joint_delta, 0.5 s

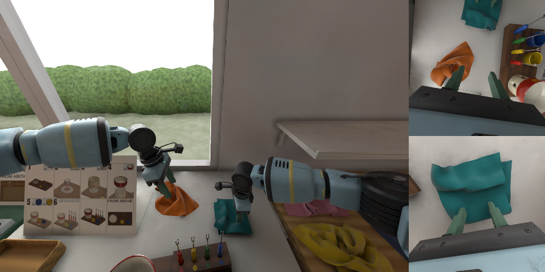R joints 108 26 -105 86 85 -73 -29, 537 -136 31, 0 -1 -100, 100 0 0, 50. L joints 129 35 -108 95 112 -66 -37, 527 120 190, -1 -29 -96, -100 1 1, 55. Torso joints 429. Base. Head 0 29. Camera 193 0 576, 88 0 -48, 0 -100 0

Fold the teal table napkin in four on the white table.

R485495497488489511497500 B500500500 E499501
